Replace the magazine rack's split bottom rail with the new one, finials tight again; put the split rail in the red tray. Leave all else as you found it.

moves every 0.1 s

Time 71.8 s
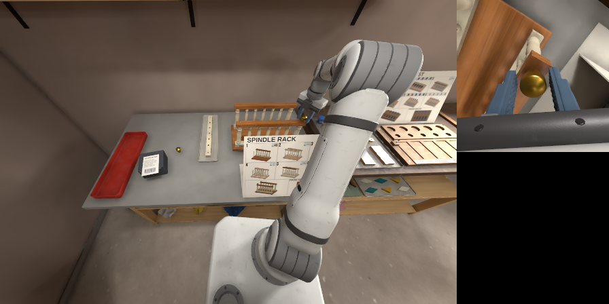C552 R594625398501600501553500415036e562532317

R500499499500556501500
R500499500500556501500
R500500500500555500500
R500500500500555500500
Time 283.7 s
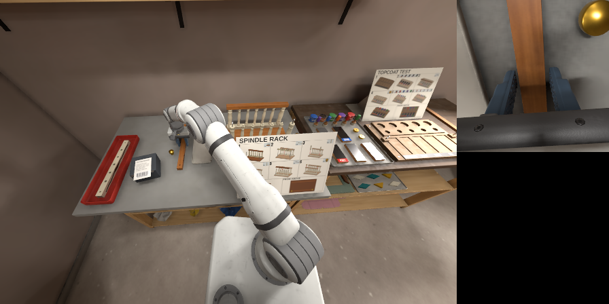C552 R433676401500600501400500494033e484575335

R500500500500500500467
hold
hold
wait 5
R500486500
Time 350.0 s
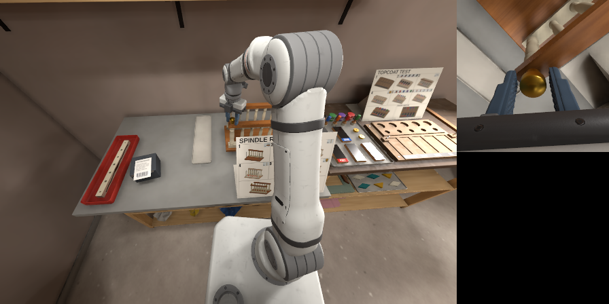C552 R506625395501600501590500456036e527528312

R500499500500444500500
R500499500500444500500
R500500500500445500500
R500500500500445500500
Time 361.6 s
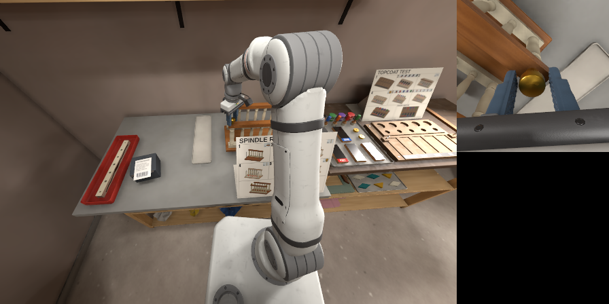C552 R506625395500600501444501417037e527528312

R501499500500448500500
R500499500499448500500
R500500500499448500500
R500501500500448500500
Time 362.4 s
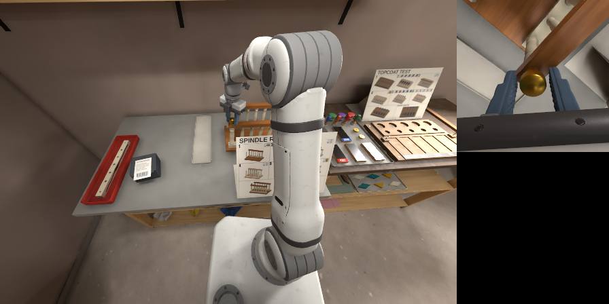C552 R506625395501600500583500444037e527528312

R500500500500448500500
R500500500500448500500
R500500500500448500500
R500500500500448500500
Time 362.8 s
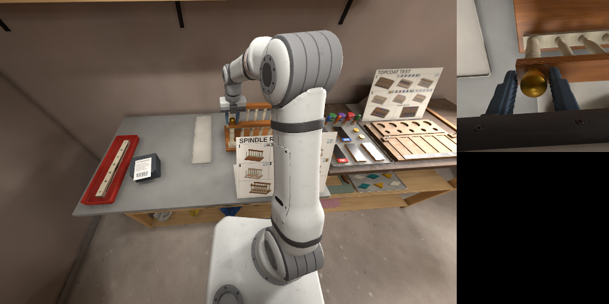C552 R506625395501600501598499519037e527528312

R500499500500448500500
R501499500500448500500
R500500500500448500500
R500500500500449500500
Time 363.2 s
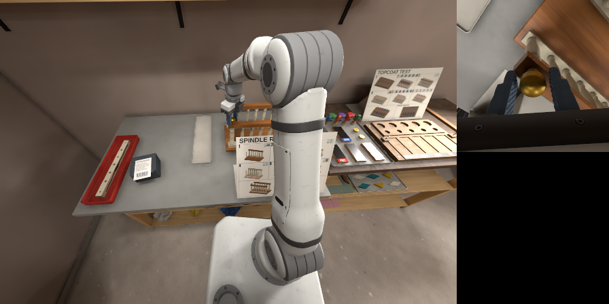C552 R506625395500600501556499583037e527528312

R500500500500449500500
R500500500500448500500
R500500500500448500500
R500500500500448500500
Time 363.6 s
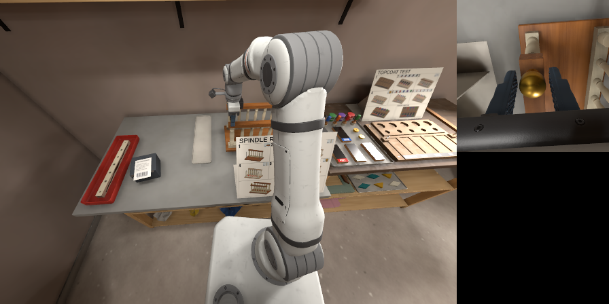C552 R506625395500600501482499598037e527528312

R500499499500448500500
R500499499500448500500
R500500500501448500500
R500500500501449500500
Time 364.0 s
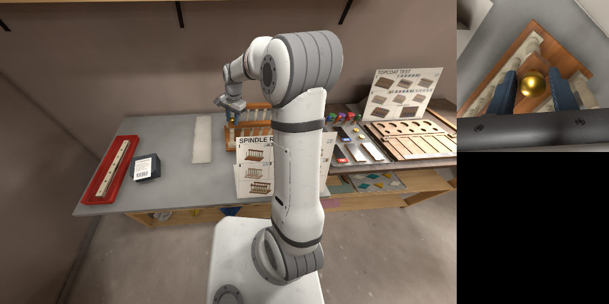C552 R506625395500600501418500557037e527528312

R500500500500449500500
R500500500500455500464
R500500500500491500500
R500499500500530500500
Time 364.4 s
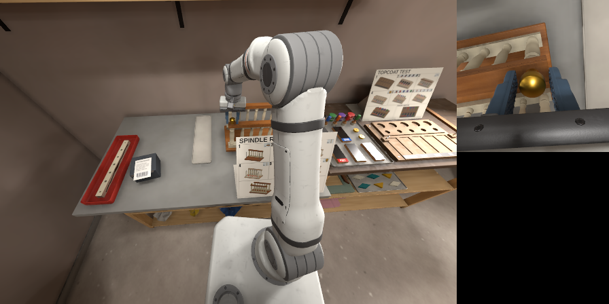C552 R506625395500600501400500510034e527528312

R500499500500549500500
R500500500500552500500
R500500500500552500500
R500500500500552500500
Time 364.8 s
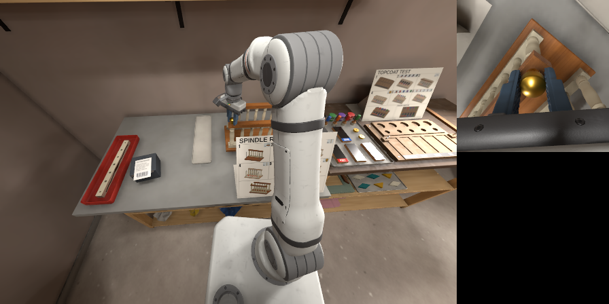C552 R506625395500600501434500575026e527528312

R500500500500552500500
R500500500500552500500
R500500500500552500500
R500500500500552500500
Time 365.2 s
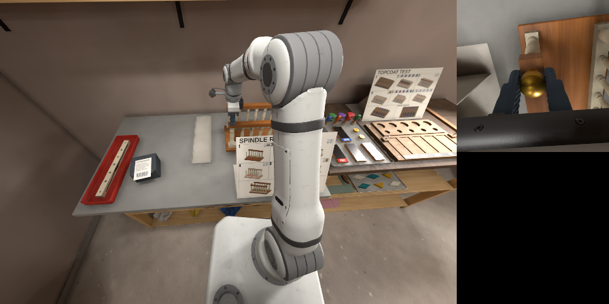C552 R506625395500600501506499600026e527528312

R500500500500552500500
R500500500500552500500
R500500500500552500500
R500500500500552500500
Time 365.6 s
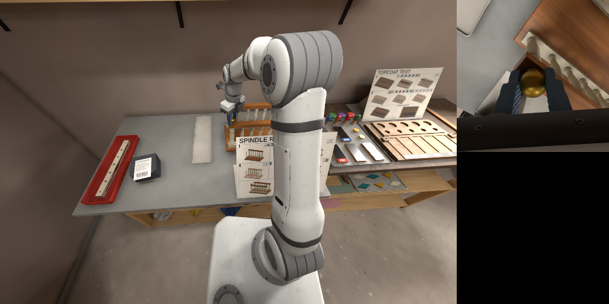C552 R506625395500600501568499573026e527528312

R500500500500552500500
R500500499500551500500
R500500499500551500500
R500500499500552500500
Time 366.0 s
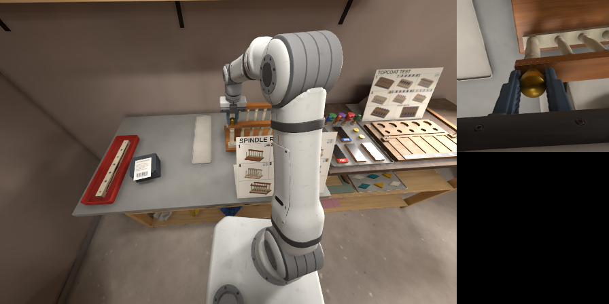C552 R506625395500600501600500495026e527528312

R500500499500552500500
R500500499500552500500
R500500499500552500500
R500500499500552500500
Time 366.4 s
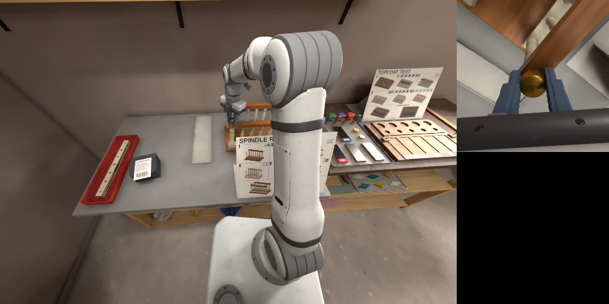C552 R506625395500600500567500426026e527528312

R499500499500552500500
R499500500500552500500
R499500500500552500500
R499500500500552500500
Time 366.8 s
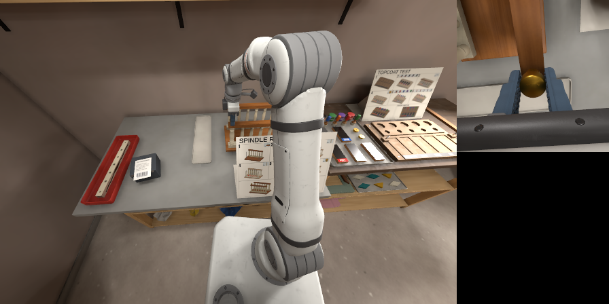C552 R506625395500600500495500400026e527528312

R499500500500552500500
R499500500500552500500
R499500500500552500500
R499500500500548500500
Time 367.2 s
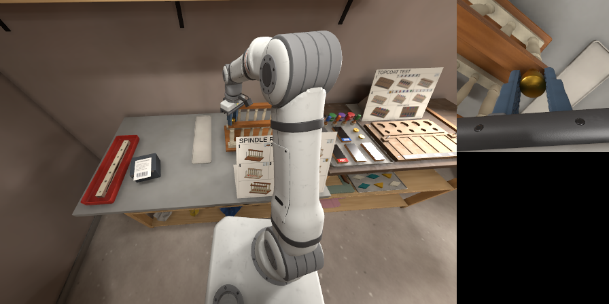C552 R506625395500600500426500433026e527528312

R499500500500530500500
hold
hold
R499500500500500500500
hold
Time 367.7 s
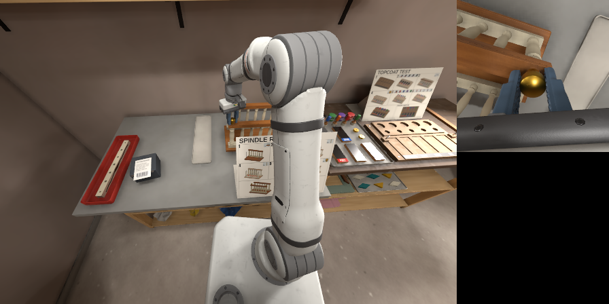C552 R506625395500600500411500455026e527528312

hold
R500500500500477500510
R500500500500455500500
R499500500500447500500
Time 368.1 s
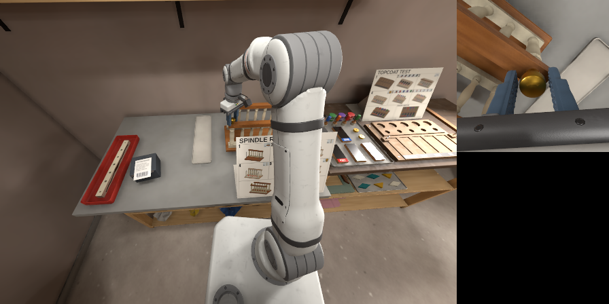C552 R506626395500600500437500422036e527528312

R500499500500447500500
R500499500500447500500
R500500500500447500500
R500500500500447500500
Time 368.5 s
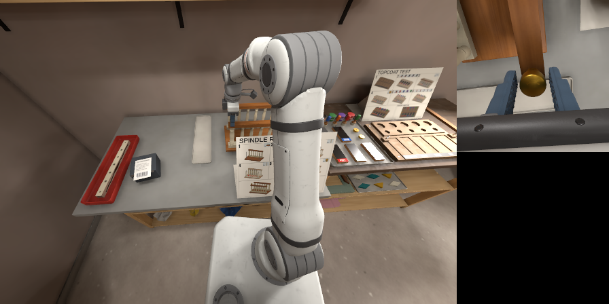C552 R506625395501600500512500401036e527528312

R500500499500447500500
R500500499500447500500
R500500500500447500500
R500499500499447500500
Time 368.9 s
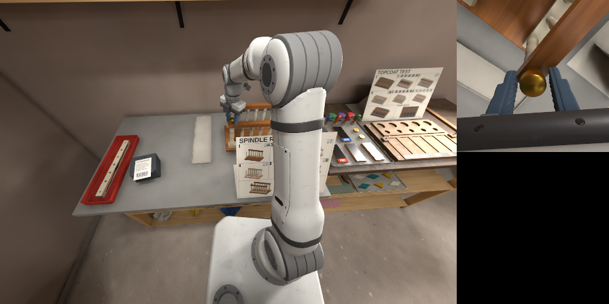C552 R506626395501600501580500440036e527528312

R500499500499447500500
R500500500500447500500
R500500500500447500500
R500500500500447500500
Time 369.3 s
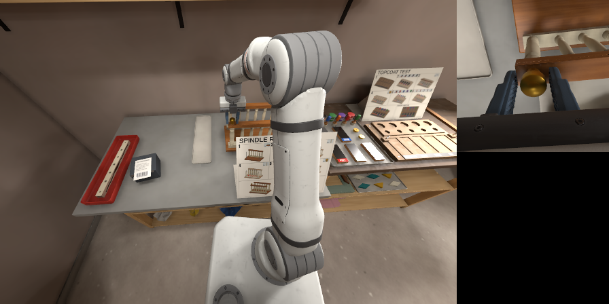C552 R506625395501600500600499505036e527528312

R500500500500447500500
R500500500500447500500
R500499500500447500500
R500500500500447500500
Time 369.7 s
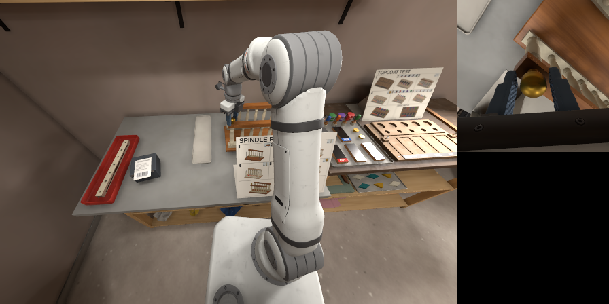C552 R506625395500600501558499582036e527528312

R500500500500447500500
R500500500500447500500
R500499500500447500500
R500500500500447500500
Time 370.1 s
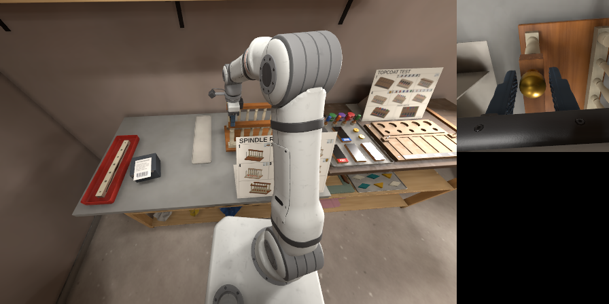C552 R506625395500600501482499598036e527528312

R500500499500454500464
R500500499500491500500
R500499500500531500500
R500500500500550500500
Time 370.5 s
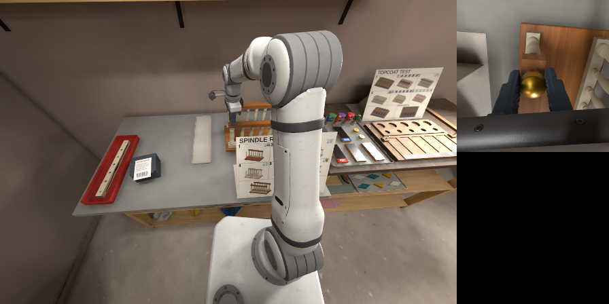C552 R506625395500600501486499599027e527528312

R501500500500554500500
R501500500500553500500
R501500500500553500500
R501500499500553500500
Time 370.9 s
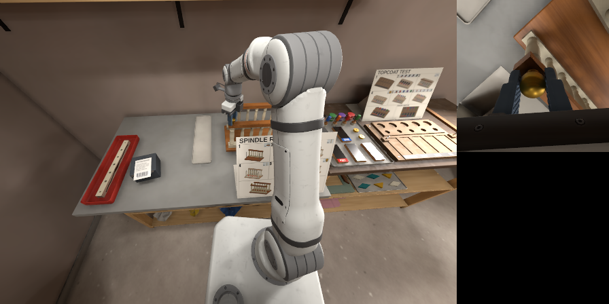C552 R506625395500600501562499579026e527528312

R501500499500553500500
R500500499500553500500
R500500499500553500500
R500500499500553500500
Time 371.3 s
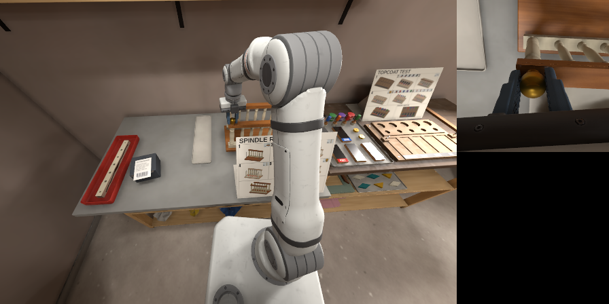C552 R506626395500600501599500511026e527528312

R500500499500553500500
R500500499500553500500
R499500499500553500500
R499500499500554500500
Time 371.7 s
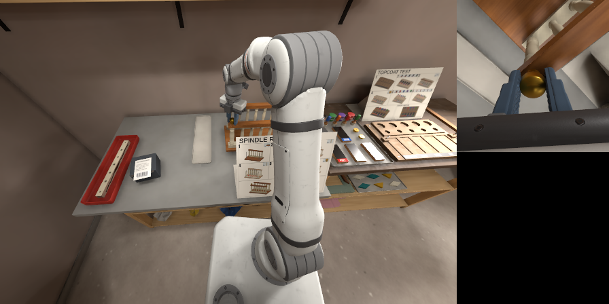C552 R506626395500600500577500436026e527528312

R499500499500554500500
R499500499500553500500
R499500499500553500500
R499500499500553500500
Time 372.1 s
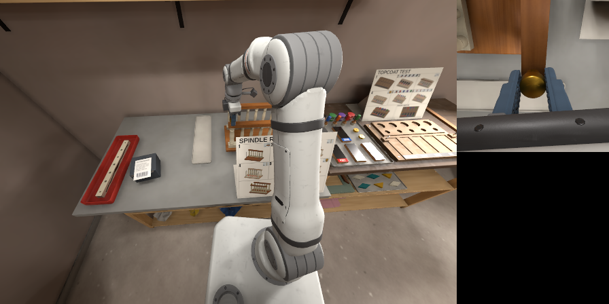C552 R506626395500600500508500400027e527528312

R499500499500551500500
R500500500500491500500
hold
hold
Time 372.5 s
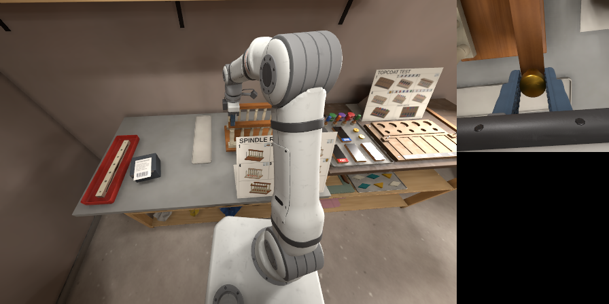C552 R506626395500600500505500400027e527528312

hold
hold
R501500500500515500500
R501500500500528500500
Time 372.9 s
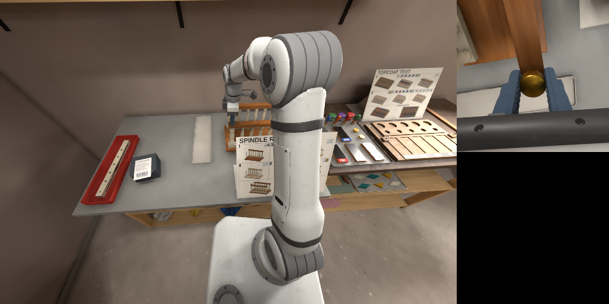C552 R506626395500600500492500400027e527528312

R501500500500522500500
hold
hold
hold
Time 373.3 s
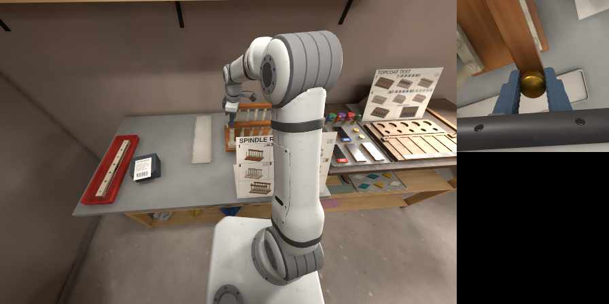C552 R506626395500600500479500402027e527528312

R500500500500509500500
R500500500500516500500
R500500500500512500500
hold
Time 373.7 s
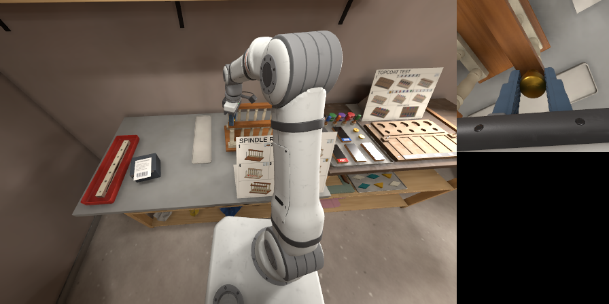C552 R506626395500600500466500406027e527528312

hold
R500500500500502500516
hold
hold
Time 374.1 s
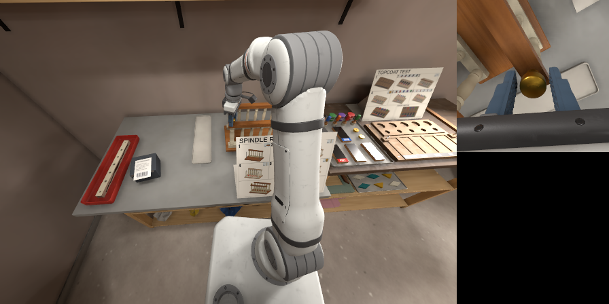C552 R506626395500600500465500406041e527528312

hold
R500498500
R500490500
R500480500
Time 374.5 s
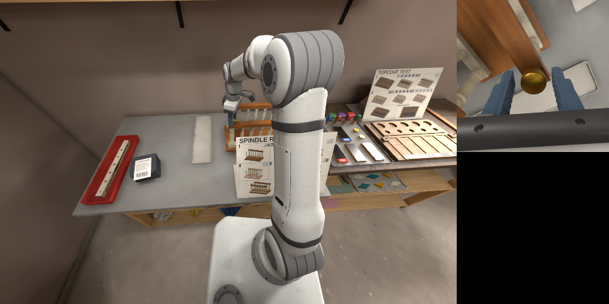C552 R506623395500600500465500406043e528528312

R500472499
R500467498500500500538
R501466491500499500500
R502466481500498500500
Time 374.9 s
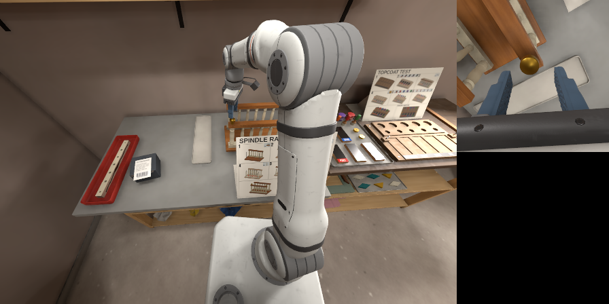C552 R506611393500600500465500406049e529525306

R502470466500497500500
R503475454500497500500
R503481449500497500500
R503486451
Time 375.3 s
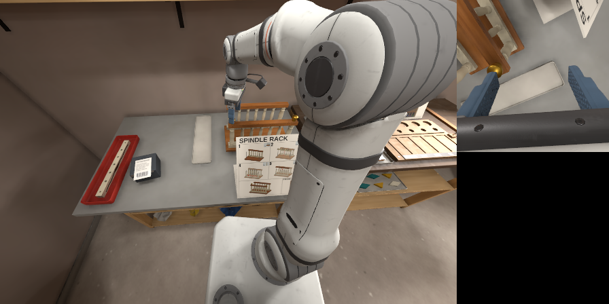C552 R507599373500600501470501405081e533517288

R503491460499499500500
R502493471
R501496485
R501499495
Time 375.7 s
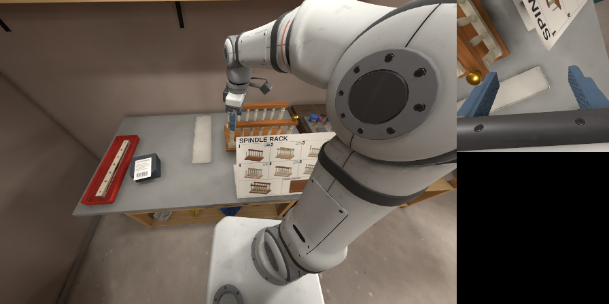C552 R508596362500600501470501405081e536515276

hold
hold
hold
hold
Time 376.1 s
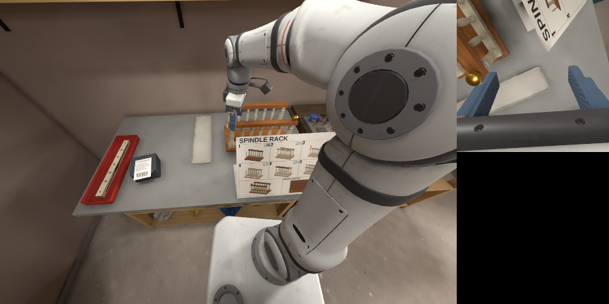C552 R508596362500600500470500405081e536515276

hold
hold
hold
hold
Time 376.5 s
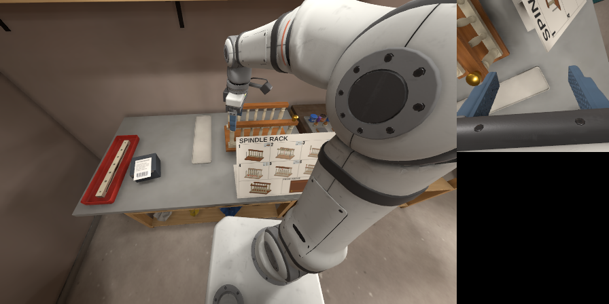C552 R508596362500600500470500405081e536515276

done
